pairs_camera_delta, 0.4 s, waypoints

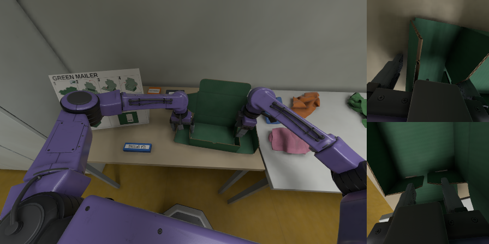R 274 39 652, -5 61 79, 18 -77 61, 52. L -1 39 731, 8 63 77, 98 9 -18, 94. Base. Head 13 52. Camera 617, 0 -62 -78

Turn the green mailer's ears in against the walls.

R: position x=+1 y=+10 z=+9 rotation rx=-0.5 ry=+0.0 rz=-0.1 grip=+2 | L: position x=+9 y=-5 z=-10 rotation rx=-1.3 ry=+5.5 rz=-4.3 grip=+1 | base forward=+0 left=+0 turn_left=+0.0
